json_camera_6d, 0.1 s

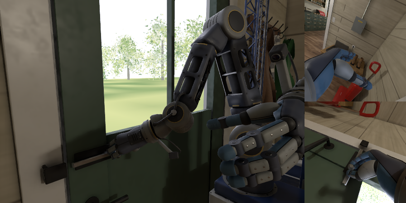R -101 157 561, -50 49 71, -78 10 -62, 15, tips 13 26 104, 18 54 106, 3 52 105, -10 45 102. L 83 44 227, -94 27 21, 16 -20 97, 81, tips 13 10 103, 18 -89 104, 3 -89 105, -11 -90 102. Camera 1341, -1 -99 -15
{"right": {"position": [-0.101, 0.157, 0.561], "rotation": [0.373, 0.865, -0.335, -0.782, 0.098, -0.616], "gripper": 0.015, "thumb": [0.013, 0.026, 0.104], "index": [0.018, 0.054, 0.106], "middle": [0.003, 0.052, 0.105], "ring": [-0.010, 0.045, 0.102]}, "left": {"position": [0.083, 0.044, 0.227], "rotation": [-0.307, -0.941, -0.145, 0.161, -0.201, 0.966], "gripper": 0.081, "thumb": [0.013, 0.010, 0.103], "index": [0.018, -0.089, 0.104], "middle": [0.003, -0.089, 0.105], "ring": [-0.011, -0.090, 0.102]}}

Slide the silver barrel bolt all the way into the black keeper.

{"right": {"position": [-0.101, 0.157, 0.561], "rotation": [0.372, 0.866, -0.335, -0.782, 0.098, -0.616], "gripper": 0.000, "thumb": [0.015, 0.044, 0.098], "index": [0.017, 0.043, 0.102], "middle": [0.003, 0.048, 0.103], "ring": [-0.010, 0.048, 0.102]}, "left": {"position": [0.083, 0.044, 0.227], "rotation": [-0.306, -0.941, -0.144, 0.161, -0.200, 0.967], "gripper": 0.081, "thumb": [0.013, 0.010, 0.103], "index": [0.018, -0.089, 0.104], "middle": [0.003, -0.089, 0.105], "ring": [-0.011, -0.090, 0.102]}}
